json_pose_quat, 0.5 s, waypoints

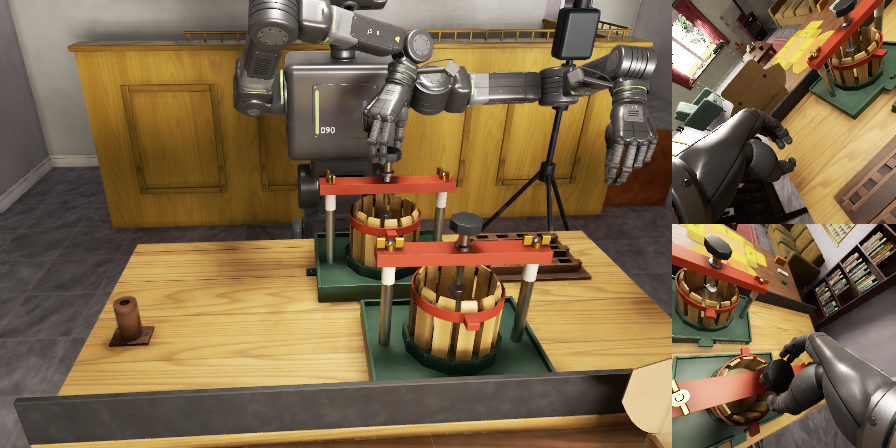R 290 79 294, -1 -2 -100, 79 -61 0, 63, tips 15 8 125, 24 86 126, 6 85 126, -10 41 60, -22 40 55. L 418 506 282, 1 0 -100, -96 26 -1, 19, tips 15 -29 125, 24 -64 126, 7 -64 126, -10 -40 66, -21 -39 60. Base. Camera 1340 -110 674, -88 7 -46, 7 100 0
{"right": {"position": [0.290, 0.079, 0.294], "rotation": [0.005, 0.897, 0.442, -0.010], "gripper": 0.063, "thumb": [0.015, 0.008, 0.125], "index": [0.024, 0.086, 0.126], "middle": [0.006, 0.085, 0.126], "ring": [-0.010, 0.041, 0.060], "little": [-0.022, 0.040, 0.055]}, "left": {"position": [0.418, 0.506, 0.282], "rotation": [0.001, -0.607, 0.795, -0.003], "gripper": 0.019, "thumb": [0.015, -0.029, 0.125], "index": [0.024, -0.064, 0.126], "middle": [0.007, -0.064, 0.126], "ring": [-0.010, -0.040, 0.066], "little": [-0.021, -0.039, 0.060]}, "base": [0.000, 0.000, 0.000]}

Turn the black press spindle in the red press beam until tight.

{"right": {"position": [0.308, 0.075, 0.296], "gripper": 0.066, "index": [0.024, 0.088, 0.126], "middle": [0.006, 0.088, 0.126], "ring": [-0.010, 0.040, 0.066], "little": [-0.021, 0.039, 0.060]}, "left": {"position": [0.419, 0.505, 0.281], "rotation": [0.001, -0.607, 0.795, -0.001]}}
